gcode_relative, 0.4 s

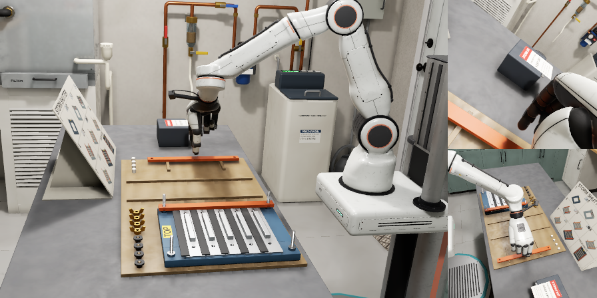R 567 -249 70, 0 0 -100, 0 -100 0, 22, tips 22 36 177, 22 97 178, 9 62 105, -14 57 94, -30 55 84. Base. Camera 795 1361 645, -19 -92 -34, -98 18 5

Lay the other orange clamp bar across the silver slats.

G91 G1 X0.7 Y0.0 Z-20.3 A0.0 B0.0 C0.0 S21.3
